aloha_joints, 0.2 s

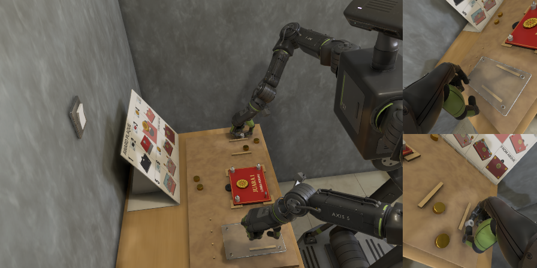R joints 86 73 -119 125 27 -51 81, 415 -293 16, 1 0 -100, 100 -1 1, 3, tips 18 33 106, 18 60 108, 6 43 73, -10 40 65, -21 39 59. L joints 100 78 -113 119 71 -42 24, 440 293 107, 0 -1 -100, -91 42 0, 17, tips 17 -24 107, 17 -69 107, 6 -44 74, -10 -40 66, -22 -39 59. Torso joints 422. Base. Camera 550 970 992, 2 -80 -59, -99 6 -11
[1.743, 1.365, -1.966, 2.084, 1.244, -0.741, 0.419, 0.18, 0.017, -0.024, 0.107, 0.017, -0.069, 0.107, 0.006, -0.044, 0.074, -0.010, -0.040, 0.066, -0.022, -0.039, 0.059, 1.508, 1.269, -2.080, 2.182, 0.469, -0.885, 1.421, 0.03, 0.018, 0.033, 0.106, 0.018, 0.060, 0.108, 0.006, 0.043, 0.073, -0.010, 0.040, 0.065, -0.021, 0.039, 0.059, 0.422, 0.000, 0.000, 0.000]

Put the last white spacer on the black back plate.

[1.743, 1.365, -1.966, 2.084, 1.244, -0.741, 0.419, 0.18, 0.017, -0.025, 0.107, 0.017, -0.070, 0.107, 0.006, -0.044, 0.074, -0.010, -0.040, 0.065, -0.022, -0.039, 0.059, 1.562, 1.287, -2.038, 2.243, 0.557, -0.985, 1.410, 0.00, 0.018, 0.036, 0.105, 0.019, 0.058, 0.106, 0.006, 0.043, 0.070, -0.010, 0.040, 0.062, -0.020, 0.039, 0.056, 0.422, 0.000, 0.000, 0.000]
